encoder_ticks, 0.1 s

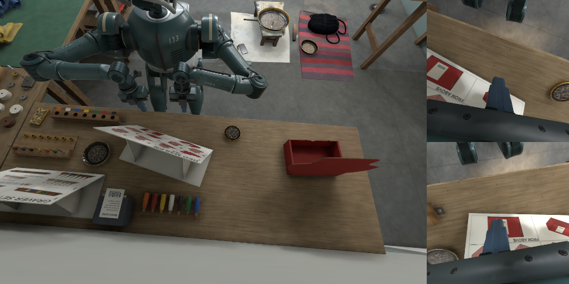R joints 104 43 -91 132 -84 81 -91, 339 -95 136, 14 14 -98, -1 99 14, 0. L joints 87 36 -73 130 89 -100 92, 341 93 136, 14 -6 -99, 0 100 -6, 0. Torso joints 303. Base. Camera 817 206 906, -37 2 -93, 1 100 2
3229,2534,1017,3545,1087,2974,1018,0,3037,2462,1216,3523,3064,908,3098,0,303,0,0,2048

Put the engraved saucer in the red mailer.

3230,2534,1018,3546,1087,2974,1019,0,3037,2462,1216,3524,3064,908,3098,0,303,-2,-34,2051
